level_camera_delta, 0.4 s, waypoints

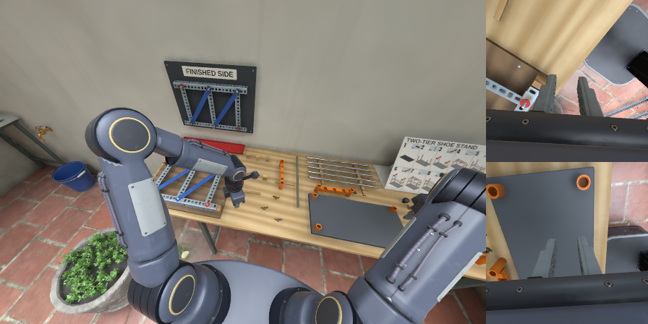R 660 632 265, 0 100 0, -20 0 -98, 27. L -34 630 353, 0 100 0, 33 0 -95, 27. Base. Camera 1594, 0 73 68, 100 0 0

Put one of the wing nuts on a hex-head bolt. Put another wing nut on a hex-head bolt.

R500500500500500500500 L499500500500500500500 B515391499
